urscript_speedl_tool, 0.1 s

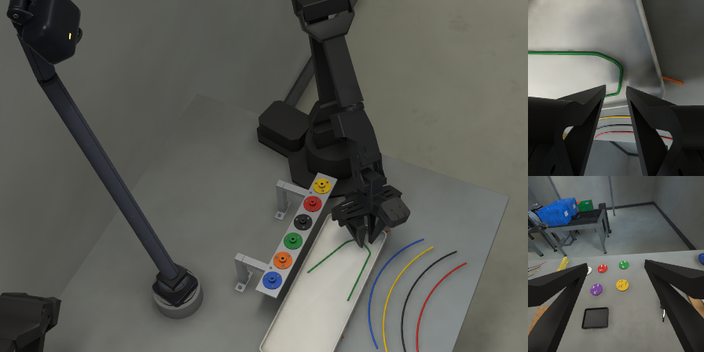R -354 1164 226, 86 40 -32, -37 7 -92, 66. L 113 1449 862, 1 92 -39, 84 21 50, 24. Camera 1482, -6 81 58, 100 7 0

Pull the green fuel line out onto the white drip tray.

speedl(in_tool([0.000, 0.000, 0.000, 0.00, 0.00, 0.00]), a=5) # right
rq_move(0) # right
speedl(in_tool([0.015, 0.006, -0.001, -0.02, 0.08, 0.00]), a=5) # left
rq_move(163) # left
